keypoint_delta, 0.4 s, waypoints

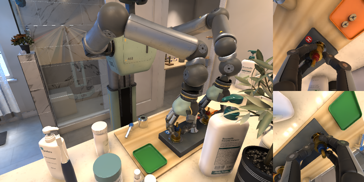R 162 383 457, -13 99 1, -99 -14 8, 28, tips 0 -19 144, 23 10 143, 0 28 147, -23 12 144. L 333 383 564, -13 99 5, 93 14 -33, 28, tips 0 18 144, 23 -13 144, 0 -28 147, -23 -10 143. Base. Camera 467, -1 41 91, 100 1 0

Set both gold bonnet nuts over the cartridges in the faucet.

R490501483484498502542501550t500522491i500499500m500469488r500493497 L486502485486497508555501539t500479491i500507497m500530488r500500500 B500500500
